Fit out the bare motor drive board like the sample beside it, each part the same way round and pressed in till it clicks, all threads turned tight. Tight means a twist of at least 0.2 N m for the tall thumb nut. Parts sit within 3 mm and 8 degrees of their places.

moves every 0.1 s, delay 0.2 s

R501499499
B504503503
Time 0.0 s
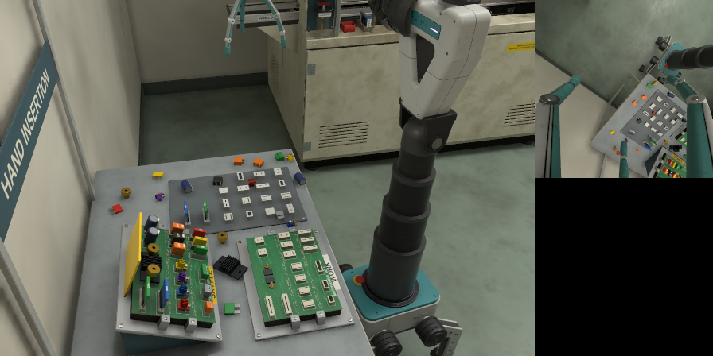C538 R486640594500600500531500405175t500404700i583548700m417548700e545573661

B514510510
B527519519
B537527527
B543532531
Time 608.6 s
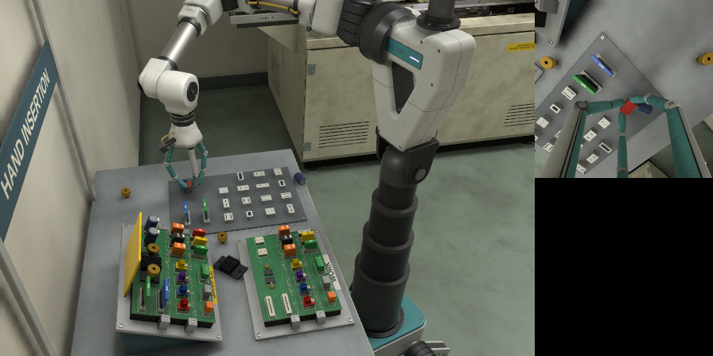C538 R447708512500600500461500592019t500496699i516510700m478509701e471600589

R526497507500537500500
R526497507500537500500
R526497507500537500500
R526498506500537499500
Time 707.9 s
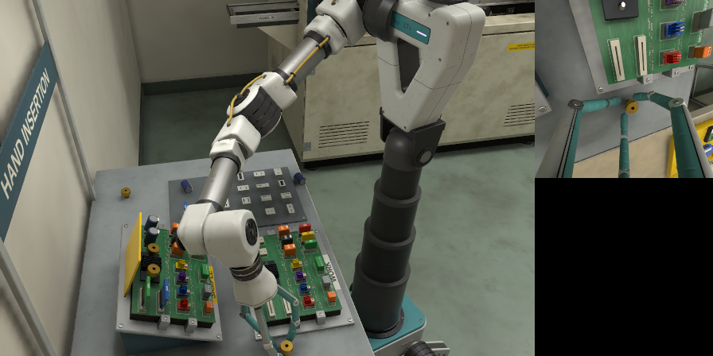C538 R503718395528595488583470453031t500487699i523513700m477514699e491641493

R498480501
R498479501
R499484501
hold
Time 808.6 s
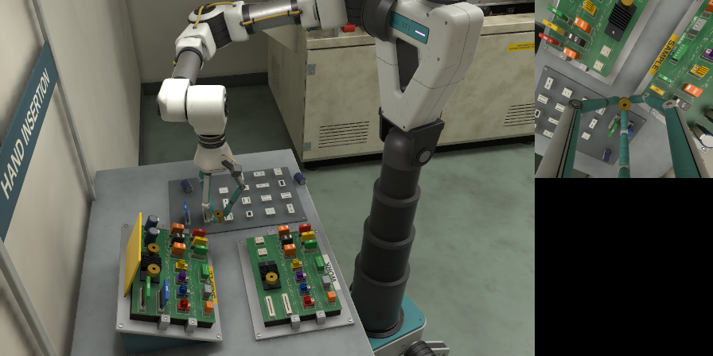C538 R470694467500600500403500476020t500486700i515509701m486509701e464615556

R540494468500463500500
R540494468500463500500
R540494468500464500500
R539496469499465500500
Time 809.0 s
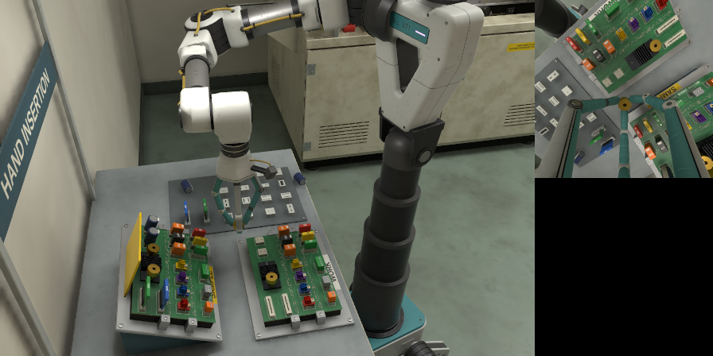C538 R483693456500600500421500439020t500486700i515509701m486509701e463615544

R533508474499470500500
R526521480500477500500
R516531488500486500500
R508533494
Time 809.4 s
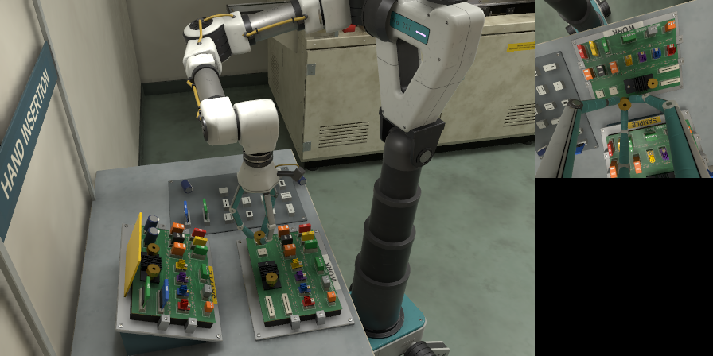C538 R494693447500600499448499414020t500486700i515509701m486509701e464615532

R504524498
hold
hold
R501501500
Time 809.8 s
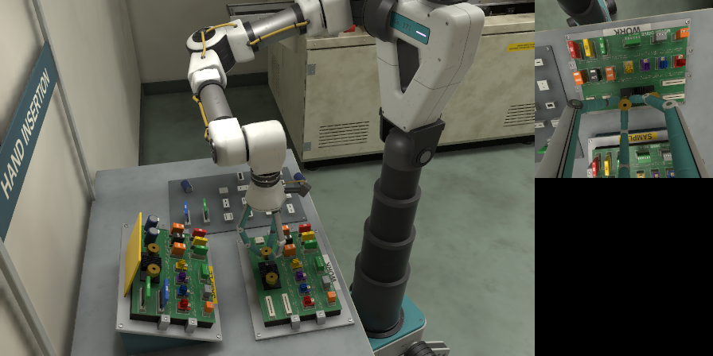C538 R497703445500600500456500410020t500486700i515509701m486509701e466619528

hold
hold
hold
hold
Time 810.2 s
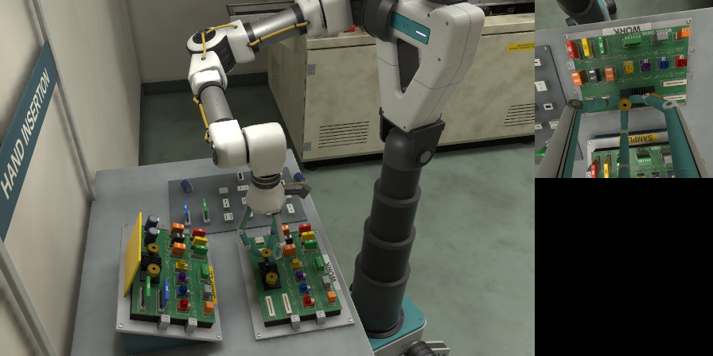C538 R497703445500600499456499410020t500486700i515509701m486509701e466620528

R501499499
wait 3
R501499500
hold
hold
R502500500500500501500
R502502500499500502500
hold
R502503499
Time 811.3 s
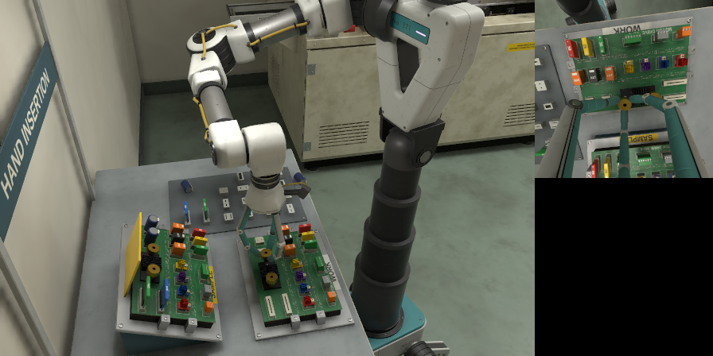C538 R497704445500600499456499410020t500486700i515509701m486509701e466620528

R502502499
R502502499
R502503500
R501503500
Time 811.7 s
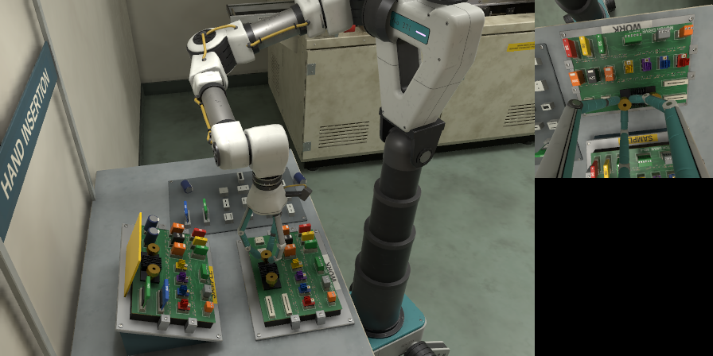C538 R497705445499600498456498410020t500486700i515509701m486509701e466620528

R501503500
hold
hold
R501502499500522500500
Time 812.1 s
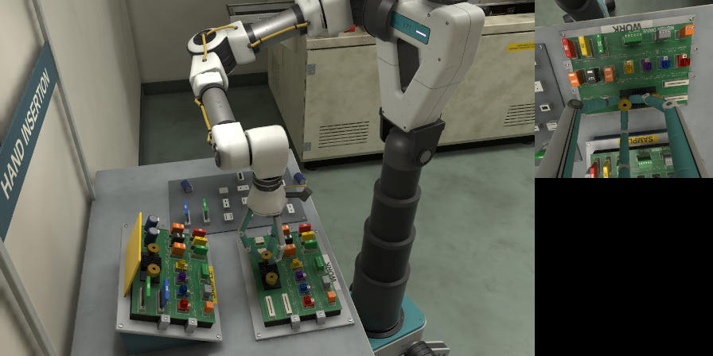C538 R497705445499600498456498410020t500486700i515509701m486509701e466621528

R501502499500545499500
R501502500499563499500
R501500500499571499500
R501500501499573499500
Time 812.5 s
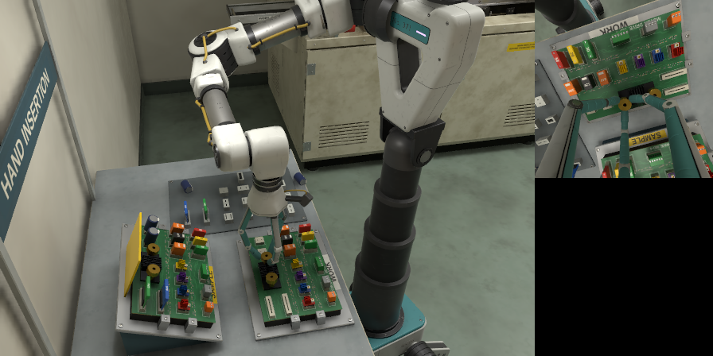C538 R497706445499600498434498425020t500486700i516508701m486510701e466622528

R501500501499574499500
R501500501499573499500
R501500501499573499500e508522506
R500500501499573499500
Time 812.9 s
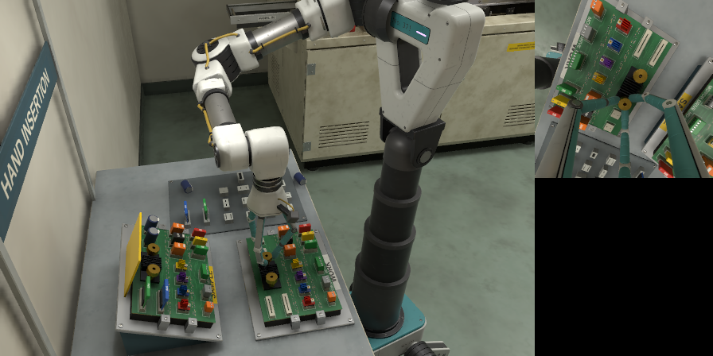C538 R497706445499600498400499495020t500485700i517507701m488510701e468627529

R501500501499574499500t500503499m501496499
R501500501499574499500t500505499i491497498m501494498
R501500501499574499500t500508498i492497498m501492498
R501500501499573499500t500511497i494498498m502491497
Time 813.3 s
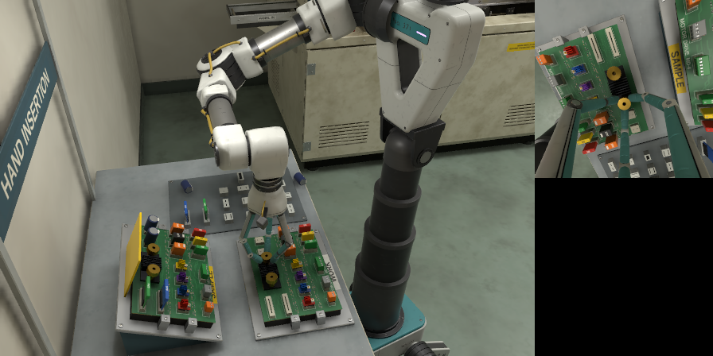C538 R497706445499600498420500561020t500484700i517506701m488509700e470634531

R501500500500573499500m504491497
R501500500500573499500i495498499m507492497e514524502
R501500500499574499500
R502499501499574499500
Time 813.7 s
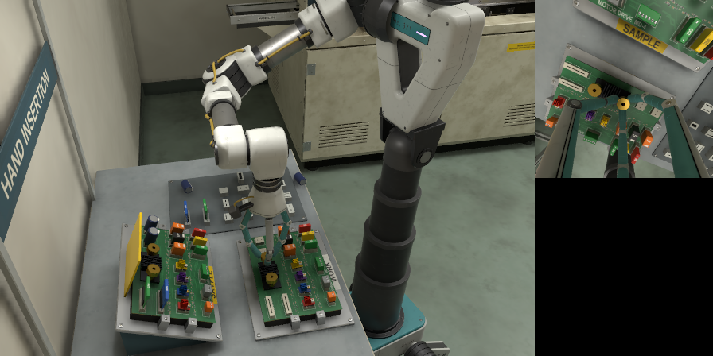C538 R497706445499600498499502600021t500483701i515506700m485506700e473640532

R502499501499574499500e509514501
R501500501499573499500e503505501
R501500501500573499500e501501500
R501499501500573499500e498498500
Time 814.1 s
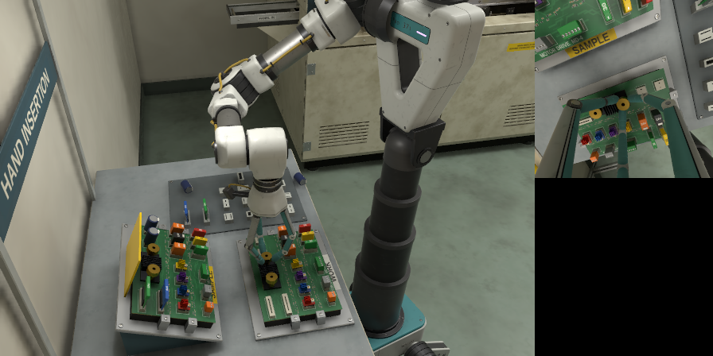C538 R497706445499600498572502569021t500483701i515506701m485506700e478647532

R501499501499573499500t500505499m506501499e502502500
R501499501499573499500t500508498m510502498e500500501
R501500501499574499500t500511497m513502498e503505501
R502500501499574499500i496498499m513499497
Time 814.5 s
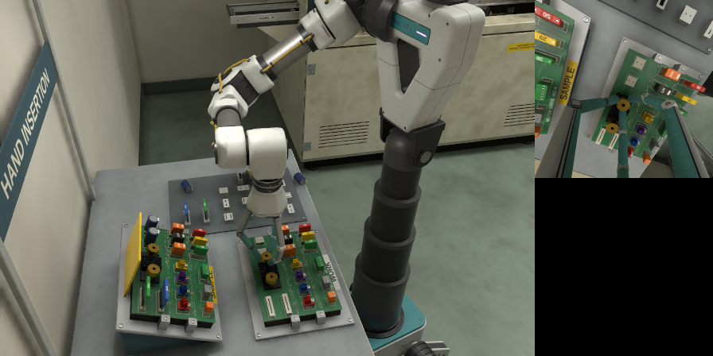C538 R497706445498600498600502497021t500484701i514507701m484508701e478647532

R503500501499570498500t500511497m511496497
R503499501499551499500t500510497m508491497
R503499500500529499500
hold
